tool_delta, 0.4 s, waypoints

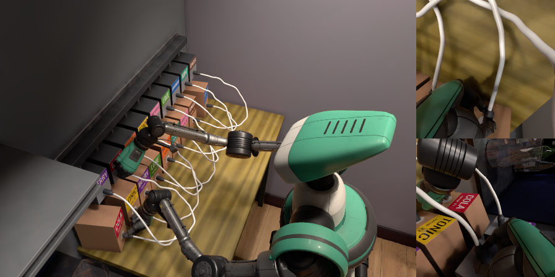R -305 990 906, -61 73 31, -25 20 -95, 7, tips 19 34 123, 16 66 126, 6 45 62, -10 43 56, -22 42 51. L -294 1208 780, -79 42 -45, -14 -83 -54, 2, tips 17 -36 124, 16 -60 126, 7 -45 63, -10 -43 56, -22 -42 51. Base. Camera 1264, 0 68 73, 100 0 0

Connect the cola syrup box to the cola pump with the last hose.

R497501497500500500510t496491501i499503499m500498511r500499504l501497506 L485503515494499506498t503462479i509544473m500500500r500500500l500500500 B500500500
